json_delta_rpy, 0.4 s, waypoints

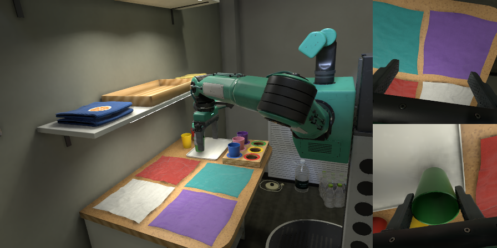R 659 21 84, 17 0 -99, 0 100 0, 63. L 398 404 259, 0 0 -100, 0 100 0, 110. Base. Camera -3 1168 601, 52 -80 -30, -85 -51 -10

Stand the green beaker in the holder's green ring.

{"right": {"position": {"x": -83.2, "y": -44.2, "z": 28.6}, "rotation": {"roll": 0.0, "pitch": 0.1, "yaw": -0.2}, "grip": 0.55}, "left": {"position": {"x": -0.1, "y": -0.2, "z": 0.1}}, "base": {"forward": 0.0, "left": -0.1, "turn_left": 0.0}}
